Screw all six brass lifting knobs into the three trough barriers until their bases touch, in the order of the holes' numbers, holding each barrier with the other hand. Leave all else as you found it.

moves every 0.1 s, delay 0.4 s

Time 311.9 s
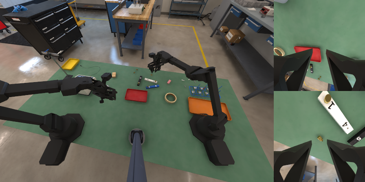C555 R536651412493599514407499463034 L458630327529595514406525524030 E500555

R491488503499563509500
R492488503500563509500
R492488504500563509500
R493489504500563509500
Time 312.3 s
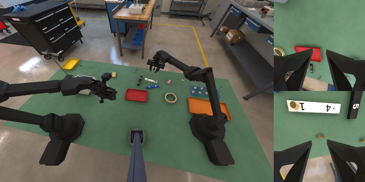C555 R535651413495599514407490535034 L458630327529595514406525524030 E500555

R493490503500563510500
R493489503501561509500
R493489503502556509500
R493489503502544507500
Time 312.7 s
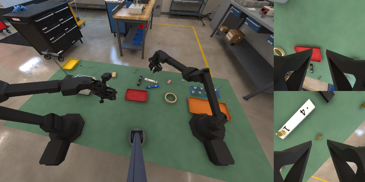C555 R534651413497599514457486589034 L458630327529595514406525524030 E500555

R493489502502532506500
R494489502502518504500
hold
R495488502503503502500
